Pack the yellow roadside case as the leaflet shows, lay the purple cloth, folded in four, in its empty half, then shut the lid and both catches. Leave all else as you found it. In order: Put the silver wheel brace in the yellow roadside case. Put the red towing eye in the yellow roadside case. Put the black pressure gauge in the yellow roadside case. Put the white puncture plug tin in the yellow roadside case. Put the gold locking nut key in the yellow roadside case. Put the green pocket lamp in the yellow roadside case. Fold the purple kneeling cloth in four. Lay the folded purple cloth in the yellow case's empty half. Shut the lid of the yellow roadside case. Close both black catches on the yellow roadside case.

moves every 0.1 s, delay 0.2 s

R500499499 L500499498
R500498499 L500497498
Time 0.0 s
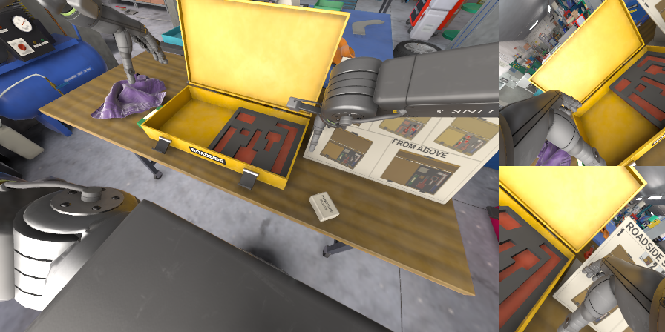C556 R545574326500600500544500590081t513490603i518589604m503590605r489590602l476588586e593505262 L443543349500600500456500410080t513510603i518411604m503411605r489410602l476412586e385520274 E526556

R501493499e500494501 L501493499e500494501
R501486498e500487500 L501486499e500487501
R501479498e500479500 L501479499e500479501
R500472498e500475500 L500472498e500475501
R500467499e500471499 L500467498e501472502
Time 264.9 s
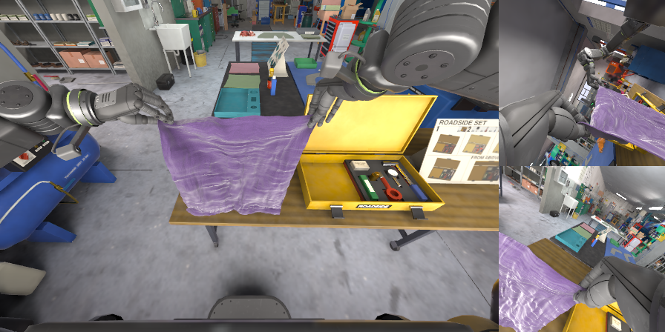C548 R534545326480598506502495600000t511535605i515542605m502539606r489539602l477540591e612521273 L457546327563566541426567505000t509467606i515459605m502460606r490462602l477460592e374549252 E500548

hold
hold
hold
hold
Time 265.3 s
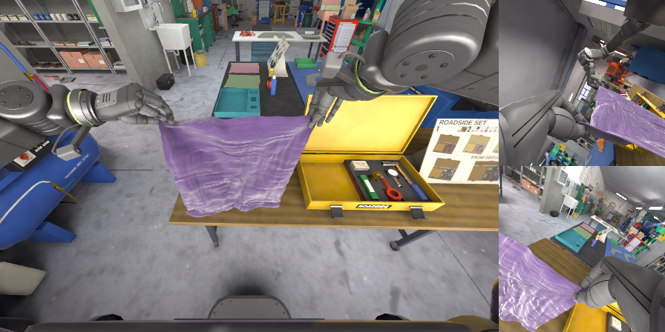C548 R534545326480598506502495600000t511535605i515542605m502539606r489539602l477540591e612521273 L457546327563566541426567505000t509467606i515459605m502460606r490462602l477460592e374549252 E500548

hold
hold
hold
hold
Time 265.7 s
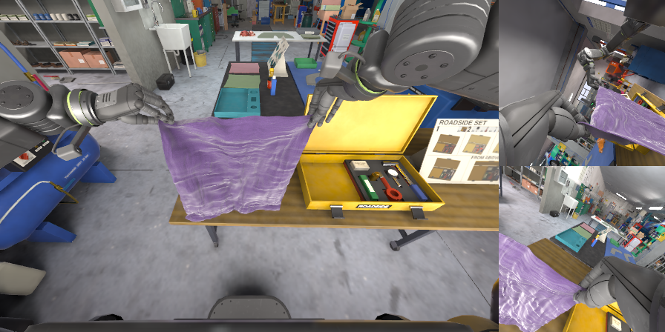C548 R534545326479598506502495600000t511535605i515542605m502539606r489539602l477540591e612521273 L457546327563566541426567505000t509467606i515459605m502460606r490462602l477460592e374549252 E500548

hold
hold
hold
hold
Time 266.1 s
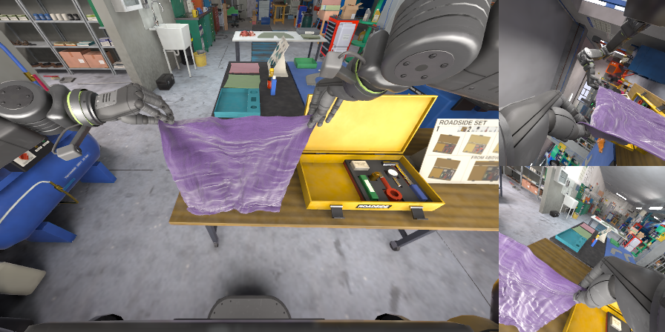C548 R534545326479598506502495600000t511535605i515542605m502539606r489539602l477540591e612521273 L457546327563566541426567505000t509467606i515459605m502460606r490462602l477460592e374549252 E500548

hold
hold
hold
hold
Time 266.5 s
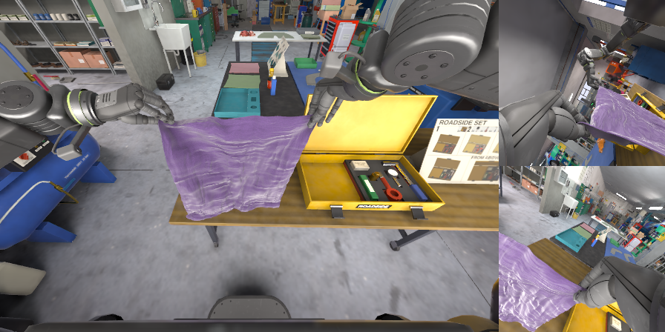C548 R534545326479598506502495600000t511535605i515542605m502539606r489539602l477540591e612521273 L457546327563566541426567505000t509467606i515459605m502460606r490462602l477460592e374549252 E500548

hold
hold
hold
hold
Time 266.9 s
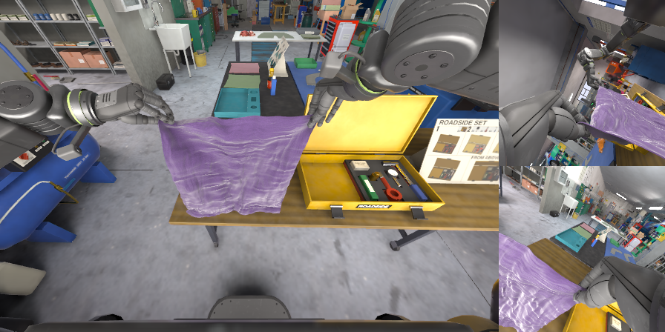C548 R534545326479598506502495600000t511535605i515542605m502539606r489539602l477540591e612521273 L457546327563566541426567505000t509467606i515459605m502460606r490462602l477460592e374549252 E500548

hold
hold
hold
hold
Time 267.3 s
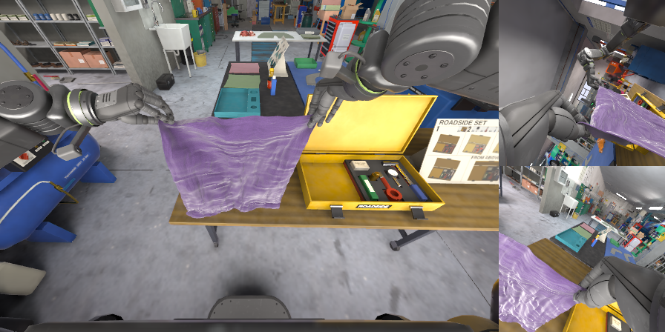C548 R534545326479598506502495600000t511535605i515542605m502539606r489539602l477540591e612521273 L457546327563566541426567505000t509467606i515459605m502460606r490462602l477460592e374549252 E500548

hold
hold
hold
hold
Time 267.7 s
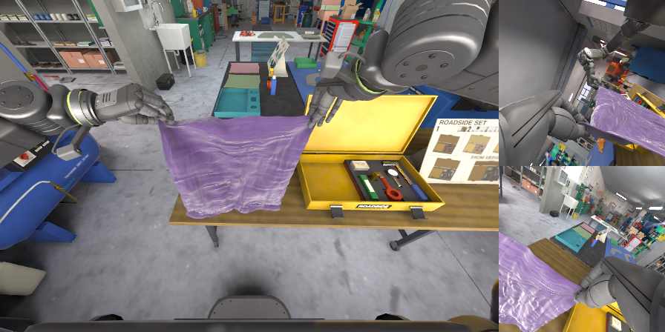C548 R534545326479598506502495600000t511535605i515542605m502539606r489539602l477540591e612521273 L457546327563566541426567505000t509467606i515459605m502460606r490462602l477460592e374549252 E500548

hold
hold
R501502491497500500500e501496496 L501502491497500501500
R501505481493500500500e502491491 L501504481494501501500
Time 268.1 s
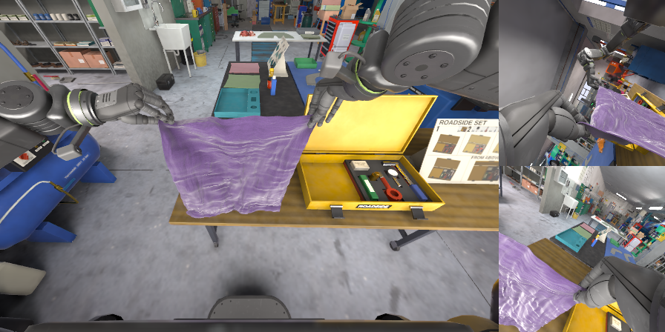C548 R534545326479598506502495600000t511535605i515542605m502539606r489539602l477540591e612521273 L457546327563566541426567505000t509467606i515459605m502460606r490462602l477460592e374549252 E500548

R502509465487500500500e504485483 L502508464488502503500
R503514452481500500500e505482478 L502513451483503504500
R503527448476500500500e505484479 L502526446480503505500
R503541452474500500500e504492486 L503540451480502505500
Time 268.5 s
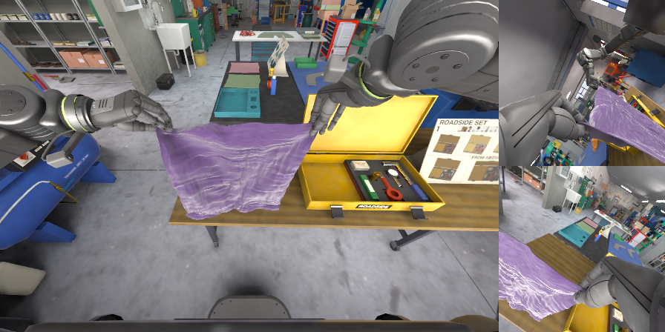C548 R534548319479598497502503600000t511535605i515542605m502539606r489539602l477540591e613518270 L458548320562571534425566500000t509467606i515459605m502460606r490462602l477460592e373548248 E500548

R503556469475500500500e502504500 L502555467483502505500
R502565488478500500500e501514513 L502564487487501504500
R502562513489500500500e497517520 L501561513495498503500
R501552534502500500500e496516521 L501552534503495501500
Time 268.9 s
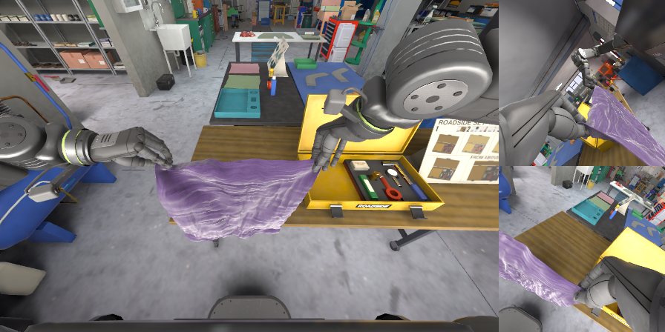C547 R535561305479593471502530595000t512535605i515542605m502539606r489539602l477540591e614515267 L458561306559579518421561489000t510467606i515459605m502460606r490462602l477460592e371547239 E500548

R501534551517500500500e494512518 L501536551510492500500
R501520561526500500500e494510516 L501522561515491500500
R502512566531500500500e493510515 L501514567517490499500
R502511569532500500500e492512517 L502513570518489499500
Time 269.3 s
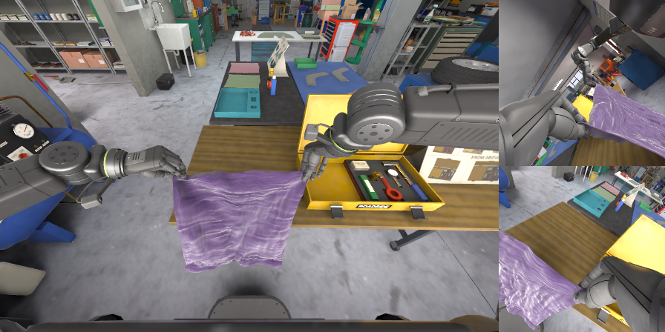C548 R535577316479594473502528596000t512535605i515542605m502539606r489539602l477540591e613520272 L458578317557579522422561486000t510467606i515459605m502460606r490462602l477460592e372550244 E500548

R502514570531500500500 L502515571518488498500e517535539
R501517570529500500500 L502518571517488498500e522545538
R501522568526500500500 L501523570515487497500e528554535
R501525567524500500500 L501526569514487496500e535560533
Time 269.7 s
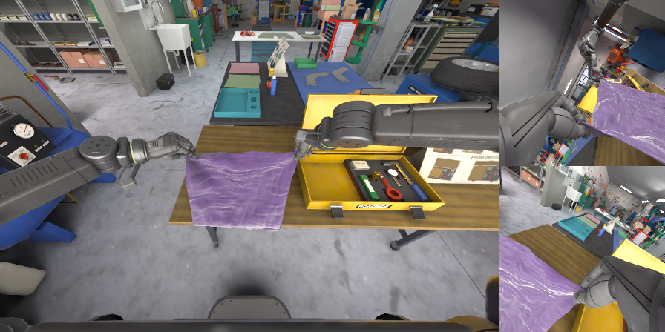C548 R536582339479598505502496600000t512534605i515542605m502539606r489539602l477540591e610524278 L459582340555572543424564490000t510467606i515459605m502460606r490462602l477460592e376558258 E500548

R501527566523500500500 L501528568513487496500e542562531
R501529566522500500500 L501530567513487496500e548558531
R501531562520500500500 L501532563511487496500e550549529
R501533556518500500500 L501534557510488497500e553542528
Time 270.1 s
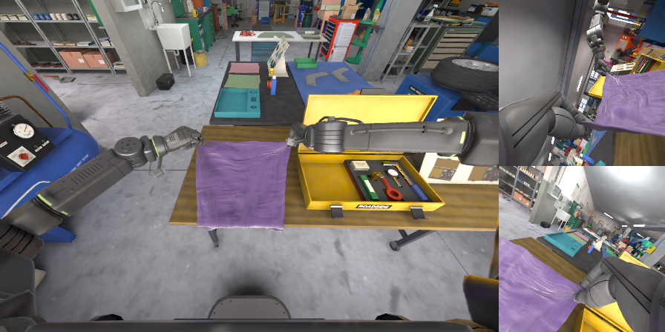C548 R536591362480594529502471596000t512534605i515542605m502539606r489539602l477540591e606532286 L460591363551562560428569490000t510467606i515459605m502460606r490462602l477460592e386576269 E500548

R501537546514500500500 L501538546507490499500e552536523
R501539536511500500500 L501540536505491500500e548528520
R501536526 L501537525502493501500
R501529518505500500500 L501530517501495501500
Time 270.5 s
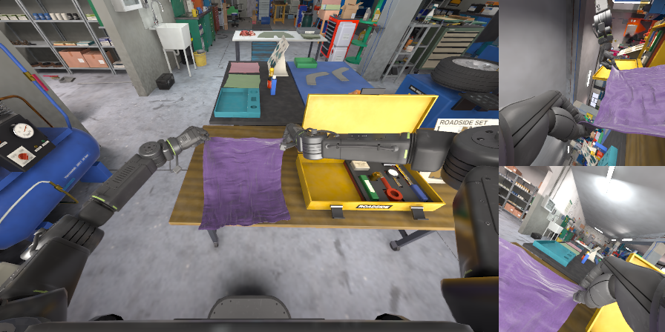C548 R536602380480587545501455589000t512534605i515542605m502539606r489539602l477540591e599544293 L460602382545554571431572489000t510467606i515459605m502460606r490462602l477460592e402590277 E500548

R501517511 L501519510
hold
L500502501
hold
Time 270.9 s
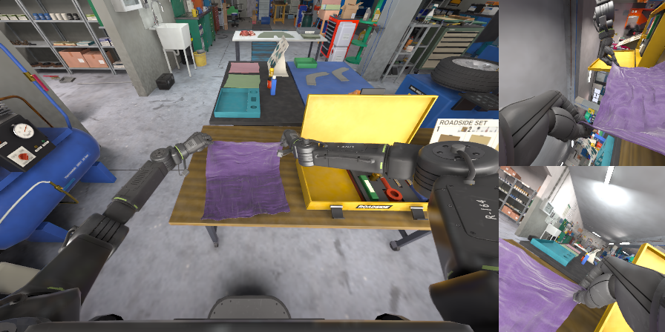C548 R536612387480585549501451587000t512534605i515542605m502539606r489539602l477540591e594554296 L460612388541553574431571487000t510467606i515459605m502460606r490462602l477460592e412596281 E500548

R500499499
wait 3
L499498500
hold
hold
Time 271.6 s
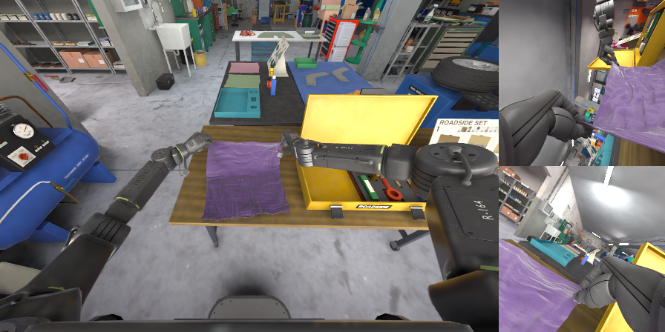C548 R536612387480585549501450587000t512534605i515542605m502539606r489539602l477540591e594556297 L460612388541553574431571486000t510467606i515459605m502460606r490462602l477460592e413596282 E500548

hold
hold
R500499500500502500500 L500499503501497498500
R500499502500503500500 L500499507503494495500
R500499503500504500500 L501500514505491491500
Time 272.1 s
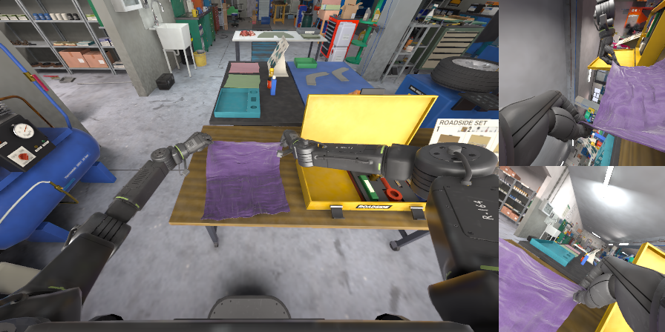C548 R536612387480585549501450587000t512534605i515542605m502539606r489539602l477540591e594556297 L460612388541553574431571486000t510467606i515459605m502460606r490462602l477460592e413596282 E500548

R500499505501505500500 L502500518506488488500
R500499505501505500500 L501501518506488488500
R500499504500505500500 L501501514505490491500
L501500508503493494500
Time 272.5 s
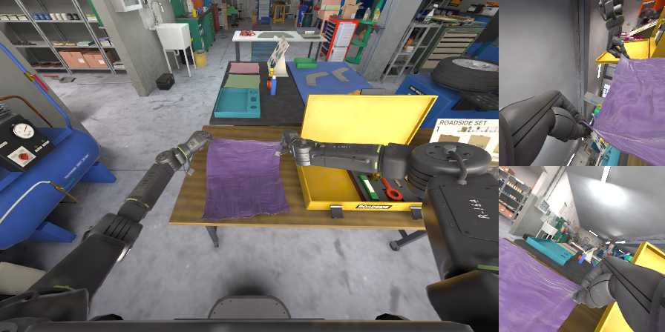C548 R536612389483585550505450586000t512534605i515542605m502539606r489539602l477540591e593556298 L460612394538546580440579484000t510467606i515458605m502460605r490462602l477460592e420599283 E500548

hold
L500499500
hold
hold
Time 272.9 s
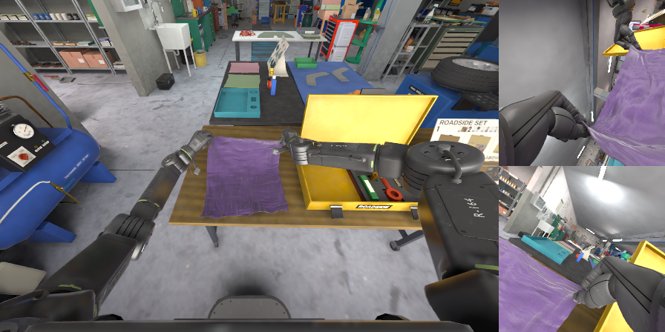C548 R536612389484585550508450586000t512534605i515542605m502539606r489539602l477540591e591556298 L460612397535540584447583482000t510467606i515458605m502460605r490462602l477460592e426601284 E500548

R500499499
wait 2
R500496495501499500500 L500495494501501502500
R500492489501498500500 L499489487501503504500
R500485480502496500500 L498480477500505507500
R500478472502494500500e521487488 L498471467500508509500
